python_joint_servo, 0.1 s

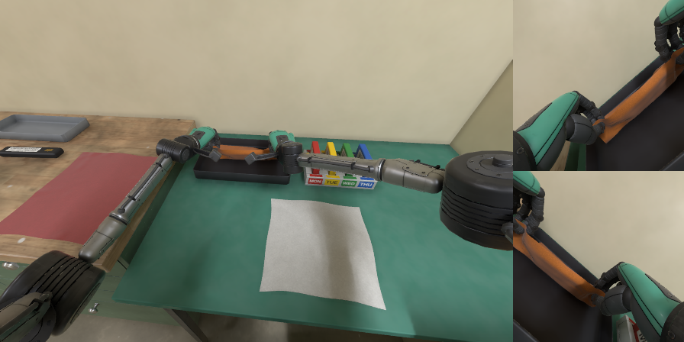R joints 84 14 -107 65 12 -39 93, 704 10 907, 47 7 -88, 86 18 48, 0, tips 16 43 123, 22 57 126, 4 56 125, -12 50 122, -28 52 110. L joints 38 24 -23 76 25 -35 6, 705 216 908, 47 -7 -88, -86 17 -48, 0, tips 16 -44 122, 21 -58 126, 4 -55 125, -12 -51 121, -27 -53 109. Torso joints 289. Base. Head 6 38. Camera 121 9 1350, 73 8 -67, 10 -100 -1
right.servo_j([1.471, 0.238, -1.861, 1.131, 0.204, -0.681, 1.622])
right.gripper.move(0.000)
right.move_thumb(0.016, 0.043, 0.123)
right.move_index(0.022, 0.057, 0.126)
right.move_middle(0.004, 0.056, 0.125)
right.move_ring(-0.012, 0.050, 0.122)
right.move_little(-0.028, 0.052, 0.110)
left.servo_j([0.658, 0.417, -0.398, 1.325, 0.443, -0.608, 0.110])
left.gripper.move(0.000)
left.move_thumb(0.016, -0.044, 0.122)
left.move_index(0.021, -0.058, 0.126)
left.move_middle(0.004, -0.055, 0.125)
left.move_ring(-0.012, -0.051, 0.121)
left.move_little(-0.027, -0.053, 0.109)
torso.move(0.289)
base.move(0.000, 0.000, 0.000)
head.move(0.099, 0.661)

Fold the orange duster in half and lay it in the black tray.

right.servo_j([1.454, 0.276, -1.863, 1.219, 0.155, -0.733, 1.658])
right.move_thumb(0.017, 0.054, 0.118)
right.move_index(0.021, 0.046, 0.122)
right.move_middle(0.005, 0.052, 0.123)
right.move_ring(-0.012, 0.051, 0.122)
left.servo_j([0.586, 0.435, -0.380, 1.400, 0.417, -0.611, 0.136])
left.move_thumb(0.017, -0.055, 0.118)
left.move_index(0.020, -0.049, 0.122)
left.move_middle(0.004, -0.052, 0.124)
head.move(0.098, 0.658)
